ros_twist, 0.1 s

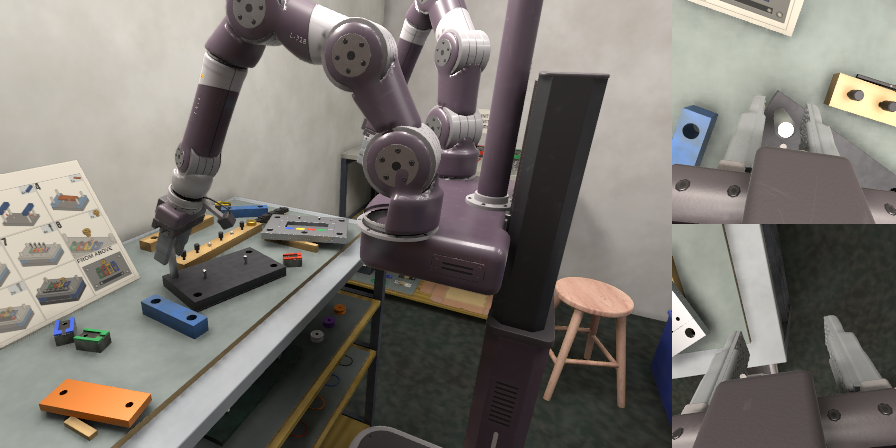R 338 -372 197, 29 1 -96, 1 -100 -1, 70. L 517 248 93, 41 4 -91, 13 -99 1, 34. Base. Camera -111 785 462, 40 -84 -36, -90 -44 3

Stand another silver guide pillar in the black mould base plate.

right_twist: {linear: {x: -0.004, y: -0.002, z: 0.001}, angular: {x: 0.00, y: 0.00, z: 0.00}}
right_gripper: {position: 0.070}
left_twist: {linear: {x: -0.004, y: -0.002, z: 0.002}, angular: {x: 0.00, y: 0.00, z: 0.00}}
left_gripper: {position: 0.034}
cmd_vel: {linear: {x: 0.000, y: 0.000}, angular: {z: 0.00}}
